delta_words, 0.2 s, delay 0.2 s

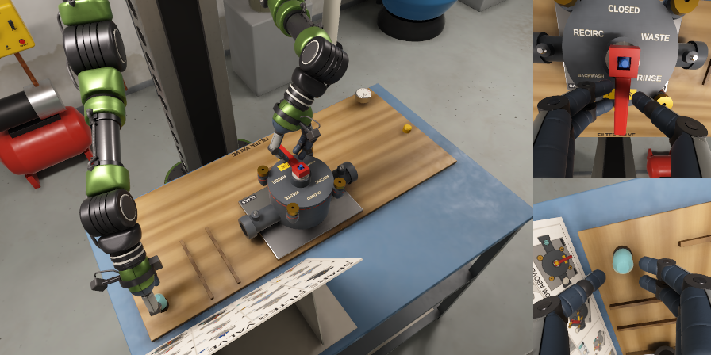R -279 817 323, 0 100 1, -42 -1 91, 36, tips 0 -27 145, 12 26 147, -12 26 146. L 26 714 615, -1 100 -8, -88 -5 -48, 20, tips 0 19 145, 12 -18 147, -12 -18 147. Base. Camera 903, -4 79 61, 100 5 0

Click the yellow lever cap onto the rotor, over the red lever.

R right 0 open 1t500500500i500500500m500500500 L up 20 tipaway 0 open 10t500505500i500495500m500494500
